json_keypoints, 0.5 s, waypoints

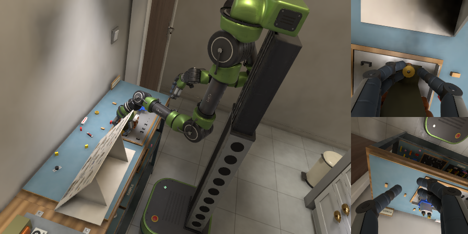R 288 -262 143, 34 0 -94, -38 91 -14, 29, tips 0 -24 145, 12 22 146, -12 22 147. L 460 91 54, 1 15 -99, 100 8 2, 23, tips 0 23 146, 12 -16 147, -12 -17 147. Base. Camera 139 1050 1021, 5 -78 -62, -95 -23 21
{"right": {"points": [247.2, -261.3, 255.5, 297.4, -284.1, 146.2, 279.0, -239.6, 139.3], "thumb": [0.0, -23.5, 145.1], "index": [11.5, 22.2, 146.5], "middle": [-11.5, 22.2, 146.5]}, "left": {"points": [459.4, 73.4, 172.5, 481.3, 92.7, 54.2, 438.9, 89.3, 53.4], "thumb": [0.0, 23.3, 145.5], "index": [11.5, -15.9, 146.9], "middle": [-11.5, -16.8, 146.5]}, "base": [0.0, 0.0, 0.000]}

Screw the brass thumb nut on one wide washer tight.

{"right": {"points": [247.6, -261.0, 255.5, 297.8, -284.0, 146.2, 279.2, -239.3, 139.2], "thumb": [0.0, -23.6, 145.0], "index": [11.5, 22.8, 147.3], "middle": [-11.5, 22.8, 147.3]}, "left": {"points": [459.7, 73.5, 171.5, 470.5, 92.1, 53.1, 450.6, 90.5, 52.7], "thumb": [0.0, -16.3, 123.6], "index": [11.5, 14.4, 130.1], "middle": [-11.5, 15.5, 130.2]}, "base": [0.0, -0.1, 0.000]}
